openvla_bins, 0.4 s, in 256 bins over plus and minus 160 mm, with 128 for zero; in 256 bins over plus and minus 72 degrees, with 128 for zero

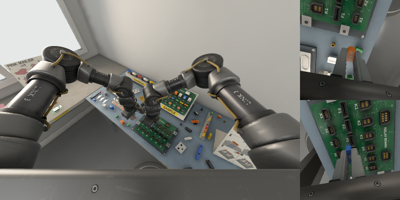R 11 159 666, 0 62 79, 60 -63 49, 8. L -121 121 696, 0 62 79, -60 63 -50, 14. Base. Head 0 52. Camera 740, 0 -62 -79

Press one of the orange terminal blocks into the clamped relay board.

129 128 128 128 128 128 1 129 128 128 128 128 128 0 129 128 128 128 128
